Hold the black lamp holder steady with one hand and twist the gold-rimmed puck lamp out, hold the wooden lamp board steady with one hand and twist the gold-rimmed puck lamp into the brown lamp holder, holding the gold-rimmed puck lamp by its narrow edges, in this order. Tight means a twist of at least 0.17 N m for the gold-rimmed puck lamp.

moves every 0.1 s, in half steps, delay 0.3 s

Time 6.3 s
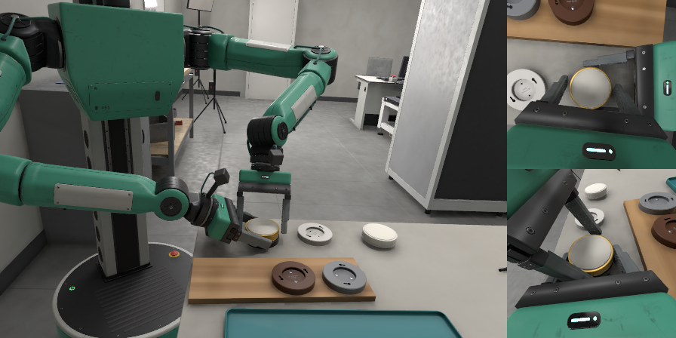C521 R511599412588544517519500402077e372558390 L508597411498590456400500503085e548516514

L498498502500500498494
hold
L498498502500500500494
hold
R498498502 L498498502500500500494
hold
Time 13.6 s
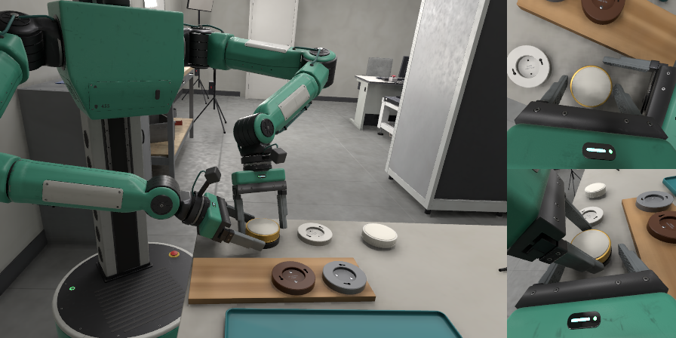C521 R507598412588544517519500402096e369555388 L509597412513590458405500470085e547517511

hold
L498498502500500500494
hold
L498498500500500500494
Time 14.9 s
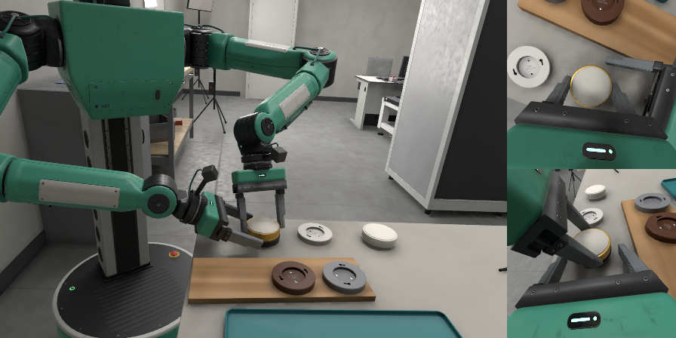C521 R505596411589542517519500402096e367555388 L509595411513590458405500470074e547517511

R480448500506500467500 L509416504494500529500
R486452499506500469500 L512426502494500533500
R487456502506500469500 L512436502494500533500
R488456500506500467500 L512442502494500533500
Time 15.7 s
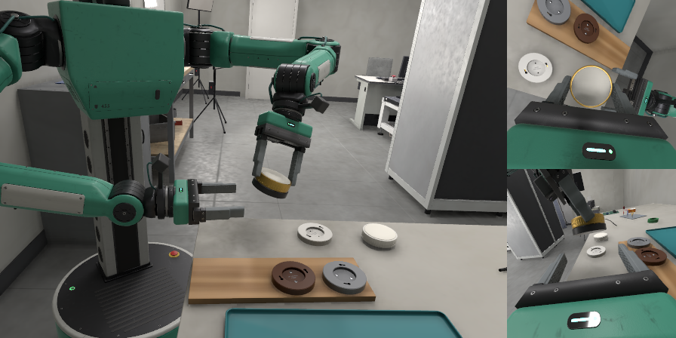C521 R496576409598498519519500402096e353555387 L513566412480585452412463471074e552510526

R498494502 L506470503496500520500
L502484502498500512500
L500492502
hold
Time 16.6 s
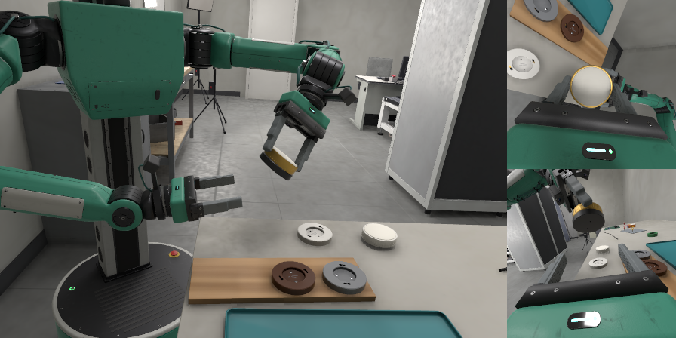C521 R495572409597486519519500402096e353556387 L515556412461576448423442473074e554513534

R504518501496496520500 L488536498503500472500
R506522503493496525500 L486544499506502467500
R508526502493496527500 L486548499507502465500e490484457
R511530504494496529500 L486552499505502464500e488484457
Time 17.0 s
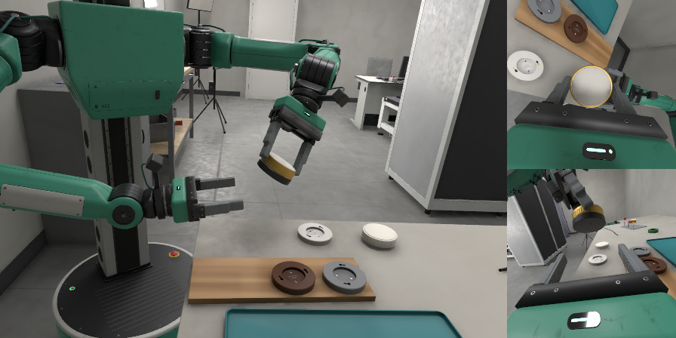C521 R496574409598493520520500402096e353554386 L514560412468580449418450473074e553512531

R513534505492496529500 L486556499505502466500
R513538507492496529500 L486562499506502467500
R517538505492496529500 L486568499506502469500
R521544506495496527500 L488570500505502474500
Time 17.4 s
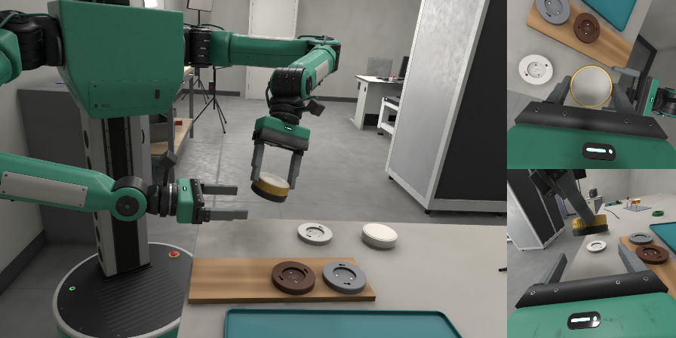C521 R498580409596513523523500403096e357546383 L512571412488588453408473473074e552508524

R527544509495496524500 L494566501503500482500
R529542510494496519500 L496554501
R529538510495498513500 L497544504501500496500
R525528509498500508500 L500528502
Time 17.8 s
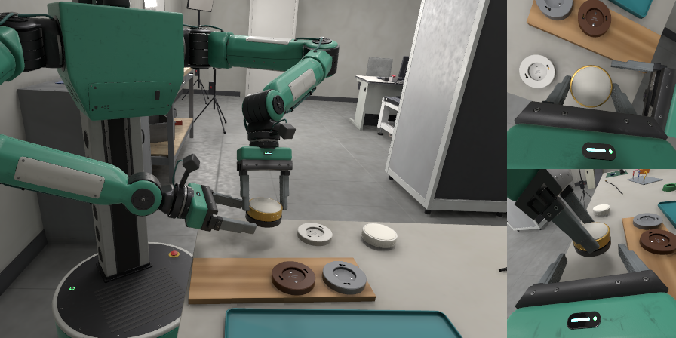C521 R502589410591533525526500404096e367536380 L509586411508590457404496474074e548511514

R520522510499500504500 L498518502
R517512509 L498508502
R511506508
L498498502
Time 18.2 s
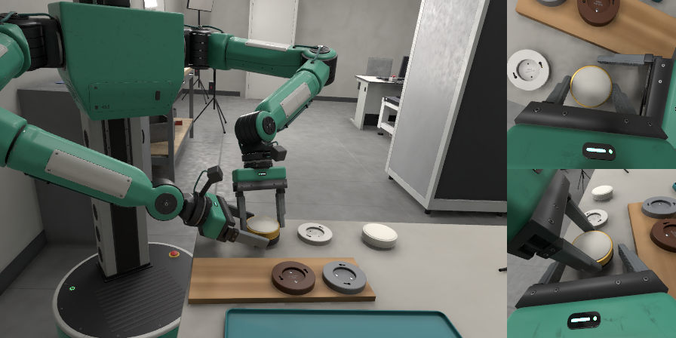C521 R508597411587543525528500404096e380529381 L509596411512590458404500473074e547516511

R500500502
hold
R498498502500500500494
hold
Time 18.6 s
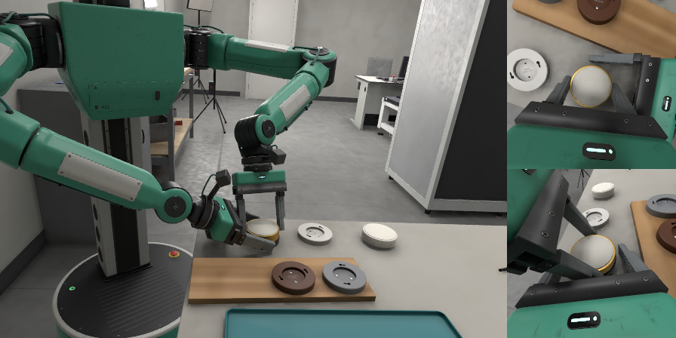C521 R511599413586544525528500404096e384530383 L509597411512590458404500473074e547517510

hold
R497498504500500500494
hold
R498498502500500500494
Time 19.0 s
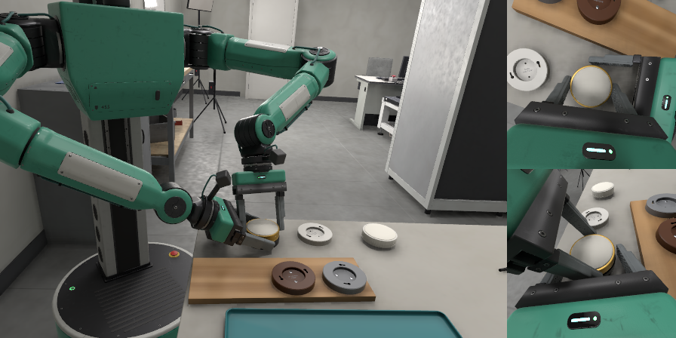C521 R511599412586544525528500404090e384530383 L509597411512590458404500473074e547517510

hold
R499498506500500500494
hold
hold
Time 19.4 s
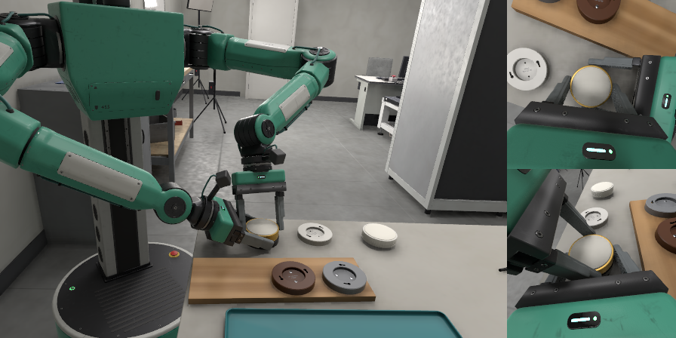C521 R511599412586544525528500404079e384530383 L509597411512590458404500473074e547517510

hold
R497498506500500498494
hold
hold
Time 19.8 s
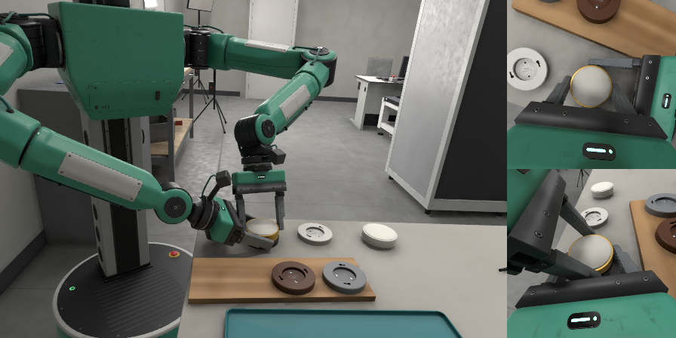C521 R511599412586544525528500404077e384530383 L509597411512590458404500474074e547517511

L500498502
R499498506 L500498502498498500500
L498498502498494500500
R497498504500500500500 L498498502500492500500
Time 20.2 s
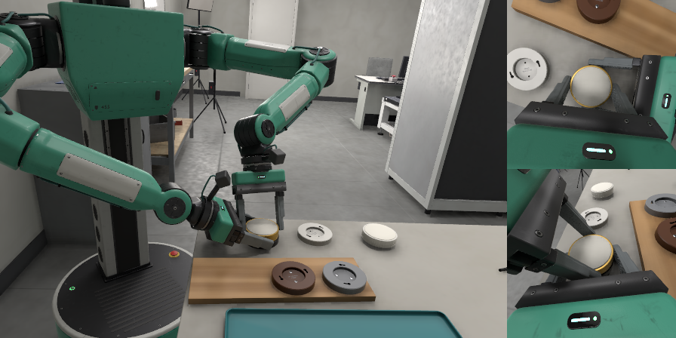C521 R511599412586544525528500404077e384531383 L509597411512590458404500474074e547517510

L498498500500492500500
R498498502500500500500 L500498502500500500500
hold
hold
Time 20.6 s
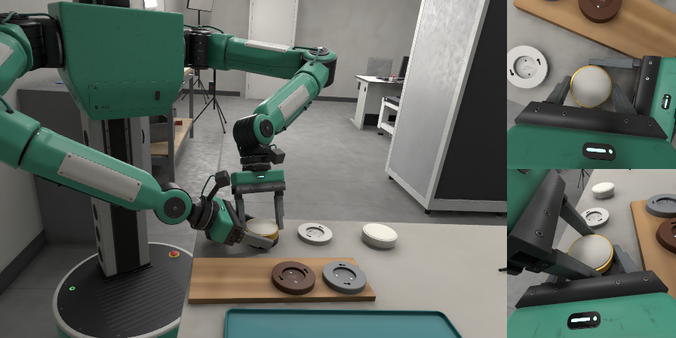C521 R511599412586544526529500404077e384529383 L508597412513590458404500471074e547517510

R498498502
hold
hold
R498498502 L498498502498498500500
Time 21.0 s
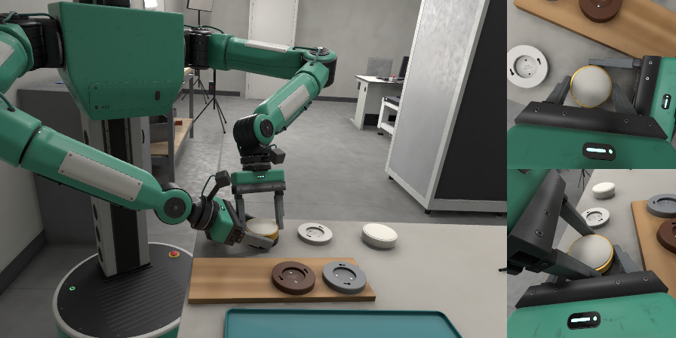C521 R511599413586544526529500404077e384529383 L508597412513590458404500472074e547517511

hold
L498498502500496500500
L500498500500494500500
L500498500498492500500
L500498500498492500500
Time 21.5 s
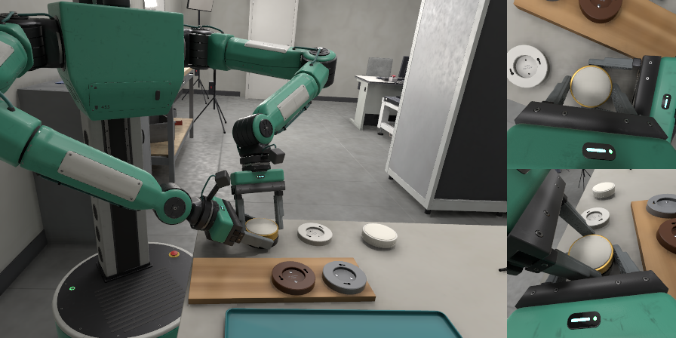C521 R511599412586544526529500404077e385529383 L508597412513590458404500471074e547517511

R498498502500500500500 L498498502500500500500
hold
L498498502
R498498502
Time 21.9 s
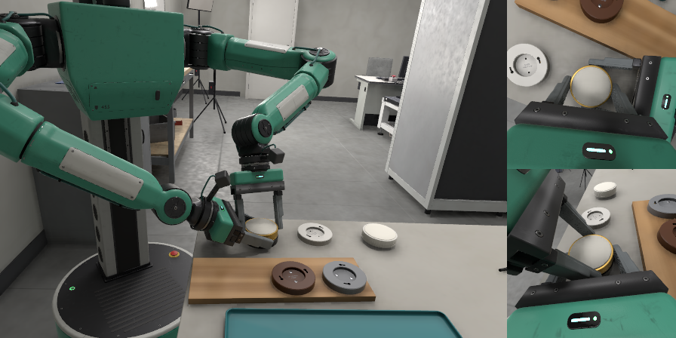C521 R511599413586544527530500405077e386526383 L508597412514590458405500470074e547517510

hold
hold
L500498502500502500500
L500496502
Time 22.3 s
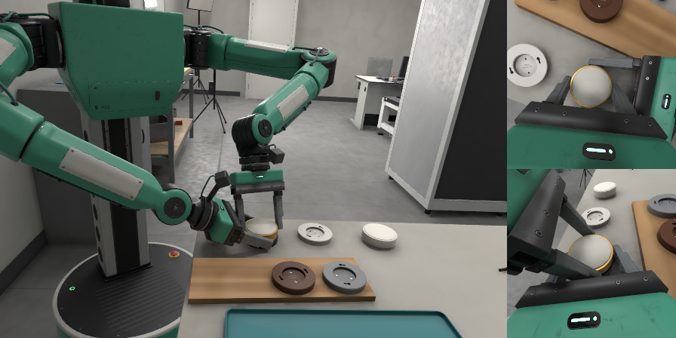C521 R511599412586544527530500405077e386526383 L508597412513590458405500470074e547517510

L498494502500502500500
L498492502
L498490502
L498488502
hold
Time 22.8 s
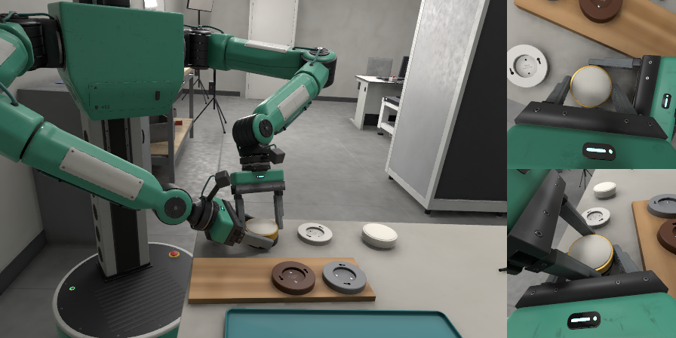C521 R511599412586544527530500405077e386526383 L508597412513590458404500471074e547517510

hold
hold
L500490502
L498482502
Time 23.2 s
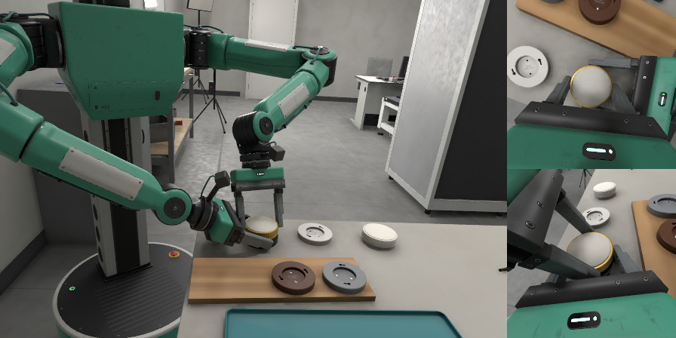C521 R511599412586544527530500405077e386526383 L508596412513590458404500471074e547516511

L498472502
R497498504500500500519 L498466500
R495498503 L498458500
R494496501 L498454502
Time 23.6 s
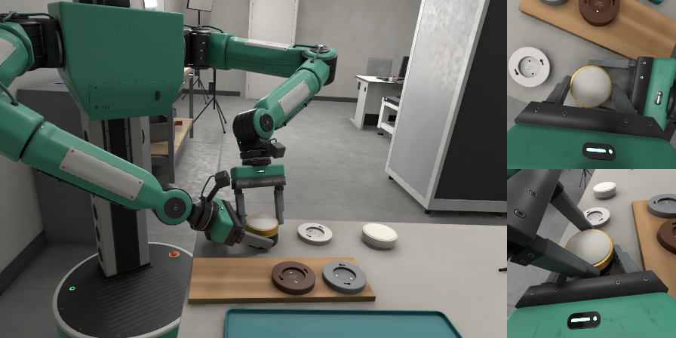C521 R511599412586544527530500405077e386526383 L508593412513590458404500471074e547515511

R484494497 L500454502
R474492495 L498460502
R463488493 L498464502
R457480492 L498470502
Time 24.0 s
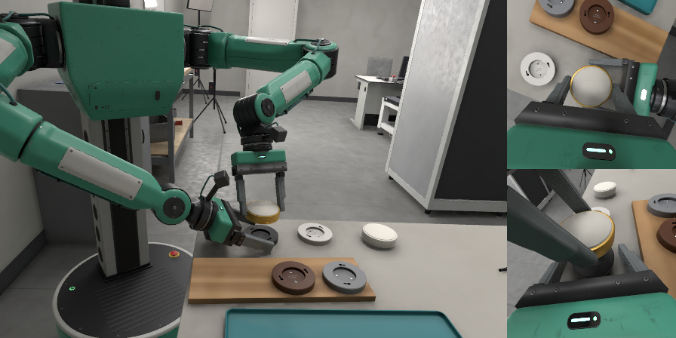C521 R510599412586544527530500405096e386526383 L508585412513590458404500471074e548511512

R455472489 L498480502
R461470492 L498486500
R476478497
hold
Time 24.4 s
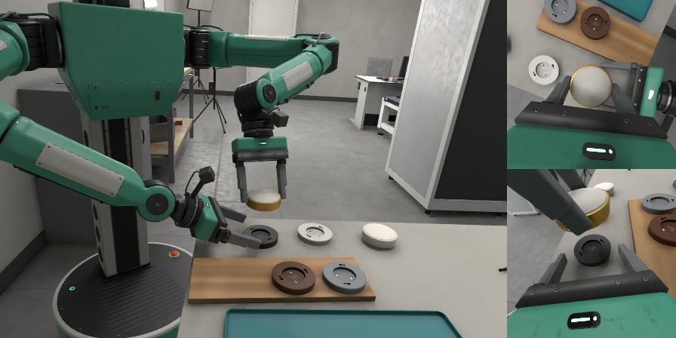C521 R502596410586544527530500405096e379524380 L508578412513590458404500471074e548507513

hold
hold
R494492499500500500497 L502496492500492500500
R491486492500500500494 L505496483500482500500
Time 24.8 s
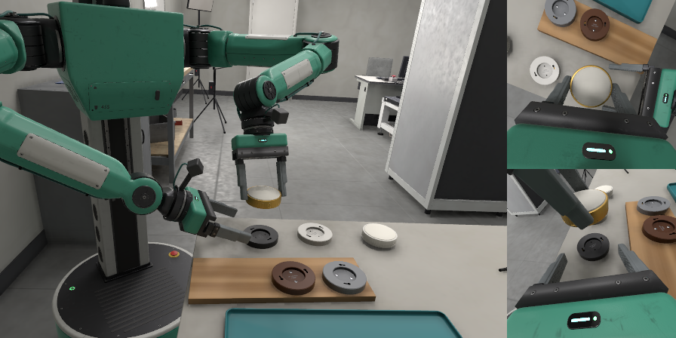C521 R498593409586544527530500405096e373520379 L508577412513590458404500471074e548507513

R489482484 L510496471500472500500
R488486477500500502495 L515494464498464500500
R487486471 L514494462498462500500
R486488465498500502495 L514494462500462500500
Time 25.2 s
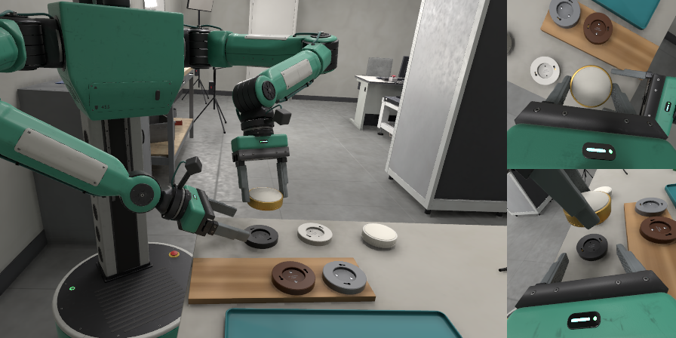C521 R497591408586544527530500405090e373518378 L509577409516590460407500463074e547507511

R487490461497500504500 L515494462500462500500
R488492457499500504495 L515494462498460500500
R488494455e515466507 L515494464498462498500
R486496457499500504495e506484503 L513494464500462498500e463498448
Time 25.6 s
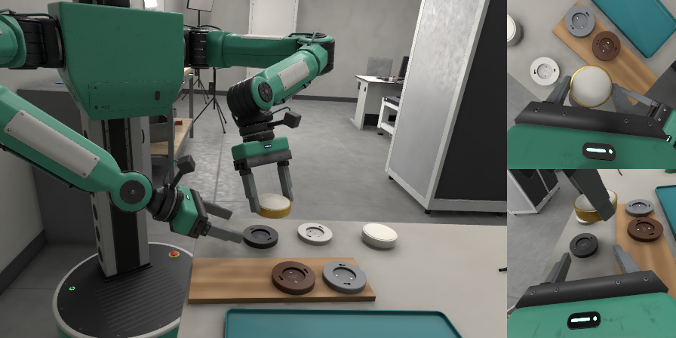C521 R495589400585545527530500405080e375508378 L513576400527590466421500438074e542507501

R486498457e504494501 L511492463500462500500
R490500459498502502496e508496502 L513492464498462500500
R491506464497502504500e510500502 L515496464498462500500
R492502466499500504497e510500502 L515494464500462500500
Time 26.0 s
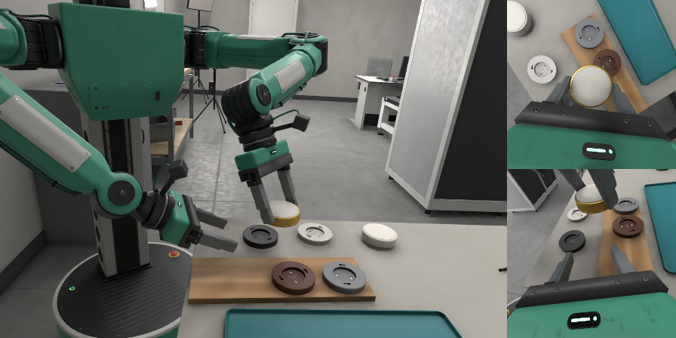C521 R492588390584547526530500405070e377500379 L516576392536590475442500418074e535508491

R492502470 L513494466500462500500
R493506474 L510494467498462498500
R496508481 L510494469498466498500
R497508485498500502497 L509494473498472500500
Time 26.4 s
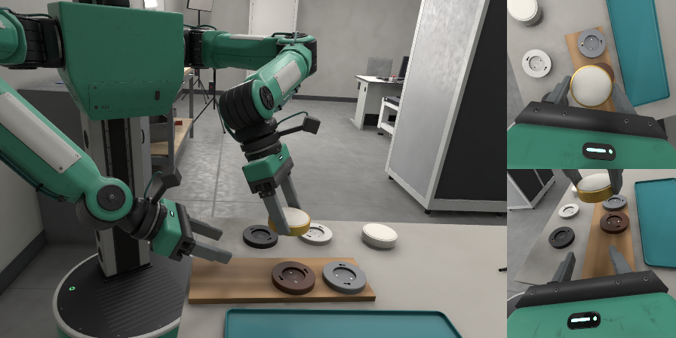C521 R491589382583549526529500404063e377499379 L519575383541590487468500405074e527508480

R496508491 L508494481500478500500
R499508496 L504496489500486500500
L501496496498492500500
R500500502
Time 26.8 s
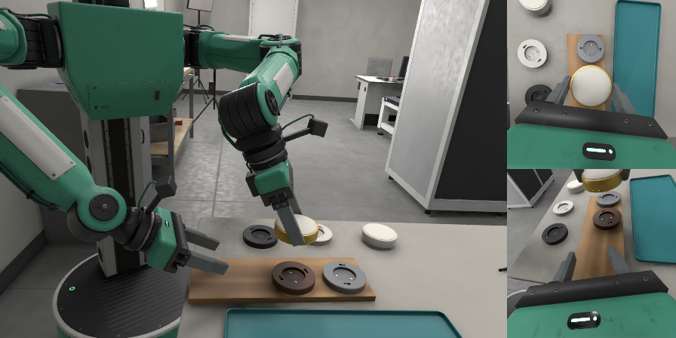C521 R490591377583550525530500404060e378499380 L522574377543590496492500400074e516510471

L501498504
hold
hold
hold
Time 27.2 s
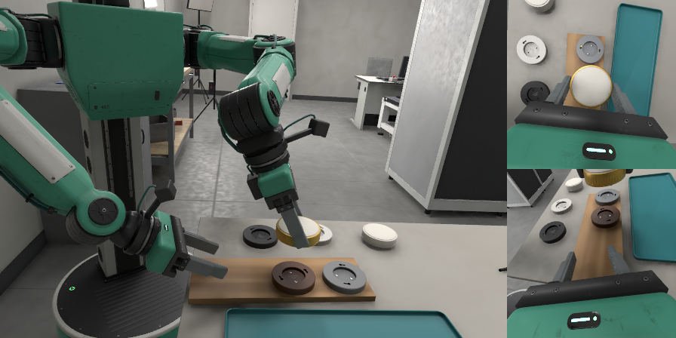C521 R490592377583550525529500404060e378500380 L522574375544590498497500400074e512511468

hold
R502498502 L501498504
hold
R501498504
hold
L499496504
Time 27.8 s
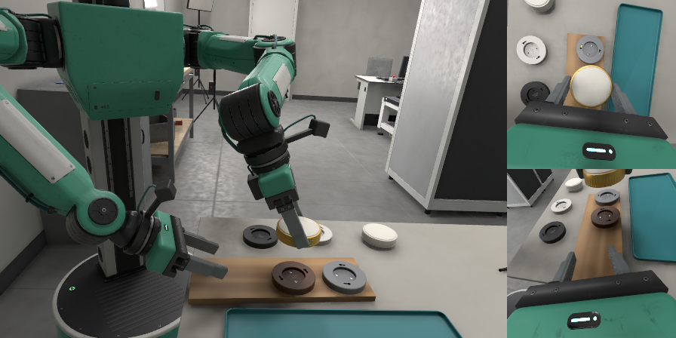C521 R490592376583550525529500404060e378500380 L522574375544590498497500400074e513511468

R500502502 L499508504
R500508502 L499532504500502500500
R500514502 L499554504
R500516502 L500562502
R500516502 L500556502
